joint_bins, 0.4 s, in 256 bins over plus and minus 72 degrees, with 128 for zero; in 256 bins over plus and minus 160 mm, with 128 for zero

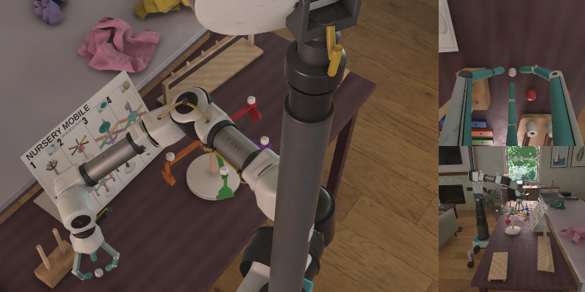R joints 83 28 -111 81 -94 65 90, 535 -81 39, 0 0 -100, -82 57 0, 41, tips 0 -27 200, 24 14 199, -23 13 200. Torso joints 396. Base. Camera -153 409 1574, 32 -52 -79, -86 -51 -1

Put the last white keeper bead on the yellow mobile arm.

125 127 128 125 127 126 127 61 128 128 128 128 128 128 128 128 128 128 128 128 128
